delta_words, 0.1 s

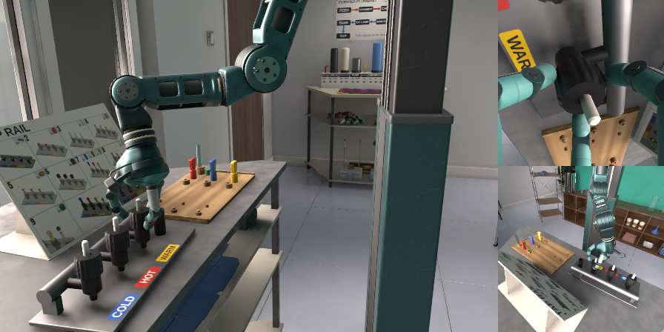R -232 343 822, -18 95 23, -58 -30 75, 50, tips 0 -34 153, 29 17 153, -29 17 152. Base. Camera 439, -1 29 96, 100 3 0

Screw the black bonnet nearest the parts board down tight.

R near 1 ccw 27 open 1t500500500i500500500m501500500 B500500500
